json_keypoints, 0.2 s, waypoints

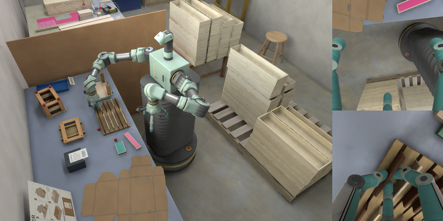R 558 -245 38, 0 0 -100, -98 19 0, 11, tips 0 -8 147, 13 9 146, -13 9 146. L 382 354 319, 0 0 -100, 24 -97 0, 142, tips 0 82 147, 71 -41 147, -71 -41 147. Base. Camera 911 1228 1444, -40 -57 -72, -82 58 0
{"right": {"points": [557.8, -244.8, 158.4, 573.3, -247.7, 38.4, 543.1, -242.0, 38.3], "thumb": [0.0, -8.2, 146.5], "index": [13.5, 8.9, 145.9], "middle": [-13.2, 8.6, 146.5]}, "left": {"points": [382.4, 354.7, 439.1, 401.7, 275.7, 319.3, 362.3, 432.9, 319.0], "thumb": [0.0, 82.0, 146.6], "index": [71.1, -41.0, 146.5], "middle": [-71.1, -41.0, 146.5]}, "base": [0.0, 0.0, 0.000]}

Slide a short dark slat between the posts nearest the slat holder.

{"right": {"points": [557.6, -244.7, 163.2, 567.8, -246.7, 43.2, 548.1, -242.9, 43.2], "thumb": [0.0, 0.4, 141.9], "index": [9.7, 3.1, 143.0], "middle": [-9.2, 1.7, 143.2]}, "left": {"points": [382.1, 354.5, 439.2, 401.5, 275.5, 319.5, 362.1, 432.7, 319.0]}, "base": [0.1, 0.0, 0.000]}
